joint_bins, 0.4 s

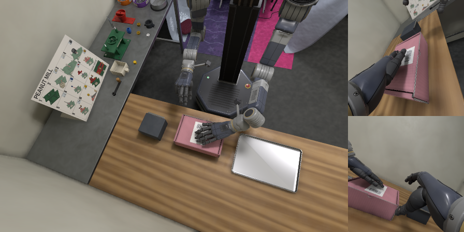R joints -30 -9 23 120 2 -27 12, 512 -142 151, 71 21 -67, 69 -5 72, 88, tips 15 -5 125, 24 98 126, 6 98 126, -10 40 66, -22 39 59. L joints -10 41 9 63 35 -78 -60, 610 30 49, 11 -17 -98, -46 86 -21, 25, tips 56 -104 74, 26 -142 98, 2 -146 109, -17 -144 98, -40 -123 85. Torso joints 552. Base. Camera 886 51 1008, -30 -25 -92, -33 93 -14

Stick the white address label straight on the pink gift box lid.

130 127 194 148 229 85 34 238 128 128 128 128 128 128 128 128 128 128 128 128 128 128 128 117 109 128 161 113 138 164 65 128 128 128 128 128 128 129 125 126 128 127 127 128 128 128 128 128 128 128
